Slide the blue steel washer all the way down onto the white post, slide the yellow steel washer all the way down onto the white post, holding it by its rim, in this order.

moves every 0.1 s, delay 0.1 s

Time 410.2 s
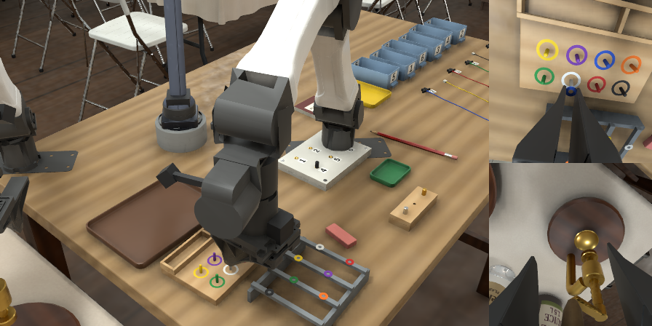C535 R415617381499600502600501504075 L491637386500600497566502575011

L500516504
L501515503
L500514503
L500513502
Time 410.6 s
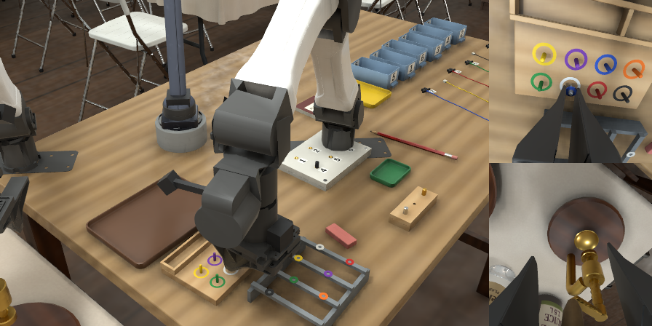C535 R415617381499600502600501504075 L490641387500600499566501575011

hold
hold
hold
L499505502501500500514
L499502501500500500500
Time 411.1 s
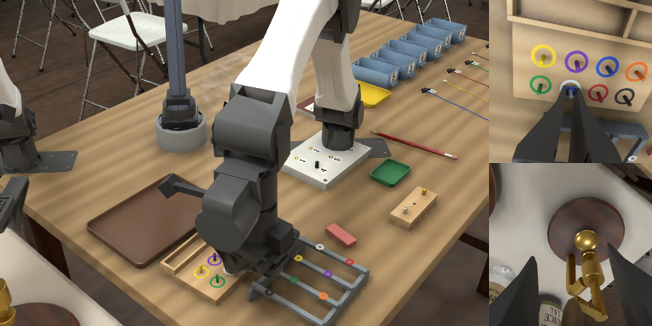C535 R415617381499600502600501504075 L491641387500600499566501575012

hold
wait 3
L500489497498500501500
L504477497
L513470500
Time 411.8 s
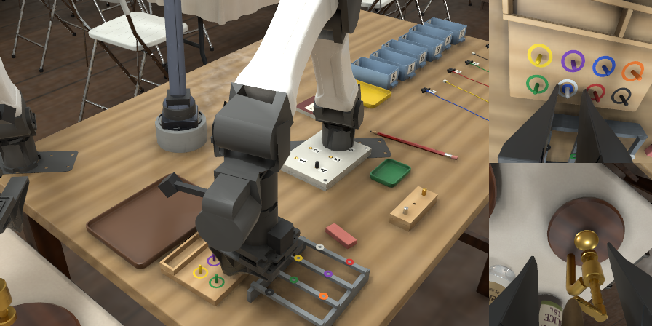C535 R415617381499600502600501504075 L491641388501600500566500575025

L525469501
L538473498496500502500
L546481497496500502500
L549491500498500501500
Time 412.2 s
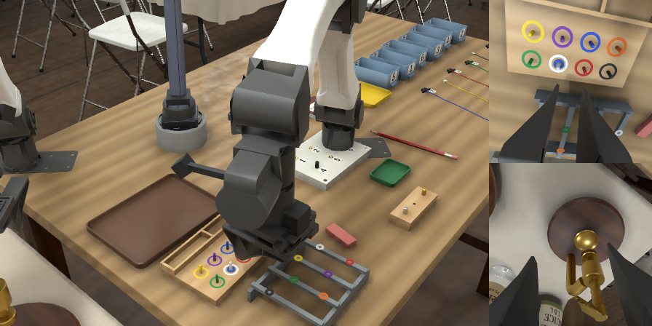C535 R415617381499600502600501504075 L500632387500600497566503575025

L545499503498500501500
L534506503
L523510502
L512508500
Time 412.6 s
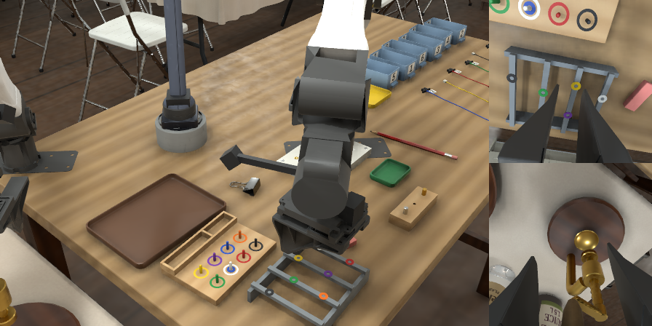C535 R415617381499600502600501504075 L515633388500600495566504575025

hold
L501499500
hold
hold
hold
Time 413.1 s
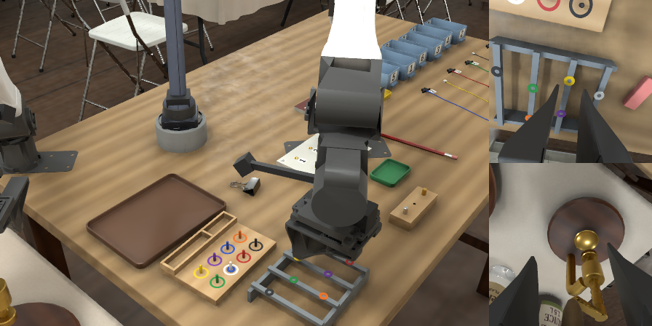C535 R415617381499600502600501504075 L517635387500600495565504576025

L497500501498501503500
L496503501498501504500
L496505501
L497506501
L499506500
